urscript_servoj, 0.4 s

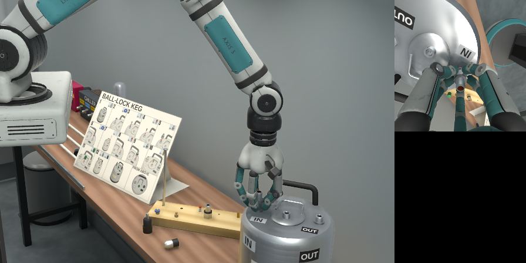R joints 14 46 99 0 35 -138, 593 -128 259, 0 0 -100, -57 82 0, 23, tips 0 -19 147, 18 -6 147, 12 16 148, -11 16 147, -18 -6 147. Torso joints 872. Base. Camera 252 -1190 859, 17 92 -36, 99 -17 2
servoj([0.2358, 0.7987, 1.7236, -0.0061, 0.6182, -2.4057])
rq_move(218)
set_thumb([0.000, -0.019, 0.147])
set_index([0.018, -0.006, 0.147])
set_middle([0.012, 0.016, 0.148])
set_ring([-0.011, 0.016, 0.147])
set_little([-0.018, -0.006, 0.147])
set_torso([0.872])
set_base([0.000, 0.000, 0.0000])

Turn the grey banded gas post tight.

servoj([0.2371, 0.7969, 1.7285, -0.0046, 0.6115, -1.5793])
rq_move(248)
set_thumb([0.000, 0.002, 0.134])
set_index([-0.010, 0.004, 0.127])
set_middle([-0.007, -0.009, 0.126])
set_ring([0.005, -0.008, 0.127])
set_little([0.009, 0.003, 0.127])
